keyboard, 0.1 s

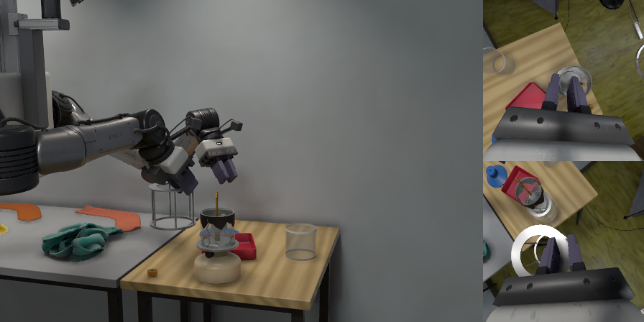R -124 268 1213, 45 76 47, 72 0 -69, 18. L -39 301 1460, 40 78 -49, -77 0 -63, 17. Base. Camera 562, 0 18 98, 100 1 0

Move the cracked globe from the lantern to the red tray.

R> x18 L> d3 f10 s3
